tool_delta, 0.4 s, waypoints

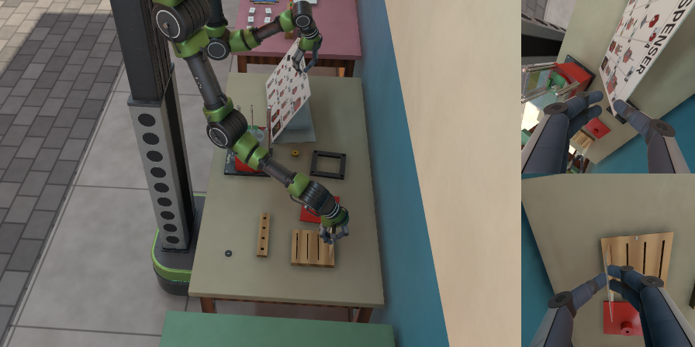R 245 1428 1009, 4 100 0, -100 4 7, 0, tips 0 -8 144, 12 6 146, -12 6 146. L 166 1200 1660, -21 97 -15, 88 26 40, 14, tips 0 16 145, 12 -15 146, -12 -15 146. Base. Camera 1538, 0 74 68, 100 0 0

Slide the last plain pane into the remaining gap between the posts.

R461515425500500500500t500526483i500477487m500477487 L500500500500500501501t500501500i500500500m500501500 B500500500
